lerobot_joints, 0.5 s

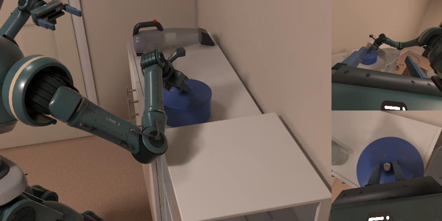R joints 34 43 -27 109 -151 86 39, 558 -304 107, 62 -10 -78, -15 -99 1, 32. L joints 41 35 -16 108 121 -73 134, 423 88 337, -6 -100 -7, -100 7 -6, 110. Torso joints 363. Camera -499 -1033 888, 66 50 -56, 58 -81 -6
{"right_j1.pos": 33.7, "right_j2.pos": 42.7, "right_j3.pos": -27.3, "right_j4.pos": 108.6, "right_j5.pos": -150.5, "right_j6.pos": 85.6, "right_j7.pos": 39.5, "right_grip.pos": 29, "left_j1.pos": 41.1, "left_j2.pos": 34.8, "left_j3.pos": -15.8, "left_j4.pos": 107.6, "left_j5.pos": 121.1, "left_j6.pos": -72.7, "left_j7.pos": 133.7, "left_grip.pos": 100, "t1.pos": 363.4}

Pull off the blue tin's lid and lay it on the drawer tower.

{"right_j1.pos": 34.3, "right_j2.pos": 42.8, "right_j3.pos": -27.2, "right_j4.pos": 108.8, "right_j5.pos": -150.1, "right_j6.pos": 86.4, "right_j7.pos": 39.4, "right_grip.pos": 0, "left_j1.pos": 41.0, "left_j2.pos": 34.9, "left_j3.pos": -15.7, "left_j4.pos": 107.7, "left_j5.pos": 121.1, "left_j6.pos": -72.7, "left_j7.pos": 133.7, "left_grip.pos": 100, "t1.pos": 363.4}
